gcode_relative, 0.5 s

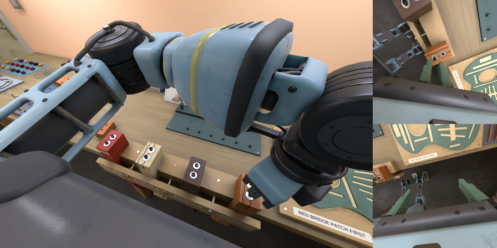R 291 -365 303, 0 0 -100, 0 -100 0, 110. L 317 -80 158, 0 1 -100, 77 -63 0, 16. Base. Head 20 48. Camera 189 27 446, 63 23 -74, 34 -94 0

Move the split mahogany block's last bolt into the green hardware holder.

T2 G91 G1 X0.2 Y0.1 Z-4.1 A0.2 B0.4 C-54.7 S15.6
